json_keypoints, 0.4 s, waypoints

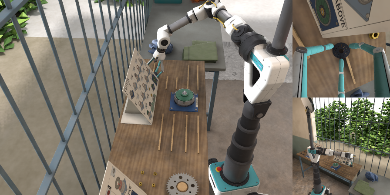R 425 -615 18, 22 -7 -97, 42 -89 16, 52, tips 0 -32 199, 28 17 200, -28 16 200. Base. Camera 683 931 1257, -9 -72 -68, -98 17 -5
{"arm": {"points": [398.8, -606.5, 134.6, 409.9, -582.9, 12.0, 440.4, -647.5, 23.8], "thumb": [0.0, -32.4, 199.4], "index": [28.4, 16.6, 199.8], "middle": [-28.1, 16.3, 199.5]}, "base": [0.0, 0.0, 0.000]}

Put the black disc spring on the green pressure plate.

{"arm": {"points": [398.8, -606.3, 134.7, 415.8, -595.1, 14.4, 434.7, -635.0, 21.6], "thumb": [0.0, -21.5, 198.9], "index": [17.7, 10.7, 198.9], "middle": [-18.5, 10.6, 198.6]}}
